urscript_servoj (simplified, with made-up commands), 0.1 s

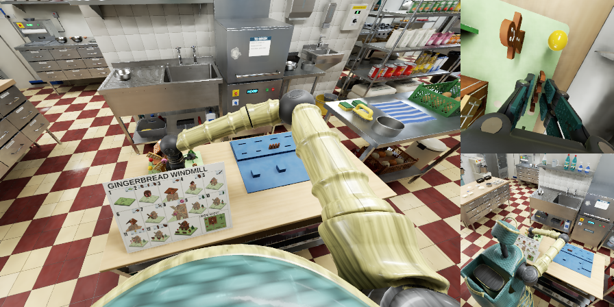R joints 94 12 69 100 91 70 -13, 643 155 894, 0 0 -100, -98 -18 0, 22. Torso joints 717. Base. Head -8 45. Camera 131 -11 1568, 70 -10 -71, -14 -99 0
servoj([1.6449, 0.2032, 1.2123, 1.7445, 1.5821, 1.2233, -0.2229])
rq_move(206)
set_torso([0.717])
set_base([0.000, 0.000, 0.0000])
set_head([-0.1363, 0.7884])

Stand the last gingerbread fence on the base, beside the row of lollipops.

servoj([1.6725, 0.2123, 1.2296, 1.7577, 1.6088, 1.2414, -0.2269])
set_base([0.000, 0.000, -0.0001])
set_head([-0.1378, 0.7884])
